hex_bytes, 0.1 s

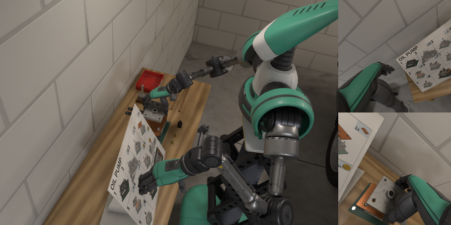R 45 993 1113, 0 100 0, -96 0 28, 84, tips 15 -1 124, 21 97 126, 4 98 125, -12 98 122, -28 94 107. L 68 790 554, 0 100 0, 100 0 -9, 96, tips 15 12 123, 21 -106 124, 4 -106 125, -13 -107 122, -28 -104 102. Base. Camera 1132, 7 67 74, 99 -11 0

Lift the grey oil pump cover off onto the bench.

80B8787C2800800800470800800800800800800800800800800800800800800800800800800800800800000800800800800800800800800800800800800800800800800800800
